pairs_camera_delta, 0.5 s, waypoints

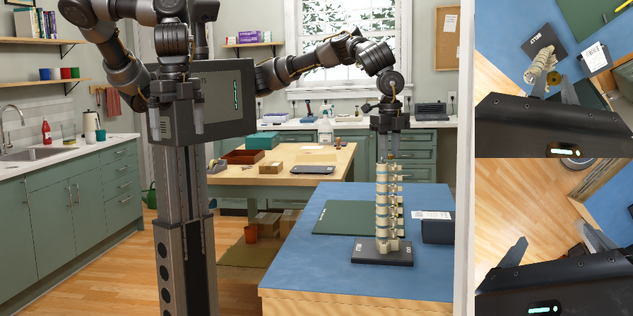R -135 -60 1186, 5 98 18, 74 -16 65, 110. L 445 -10 1500, 5 98 18, 91 -12 40, 27. Base. Camera 577, -5 -98 -18

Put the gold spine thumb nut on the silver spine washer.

R: position x=+0 y=+0 z=+0 | L: position x=-19 y=-22 z=-40 rotation rx=-1.3 ry=-22.7 rz=-4.3 grip=-27 | base forward=+0 left=+0 turn_left=+0.0
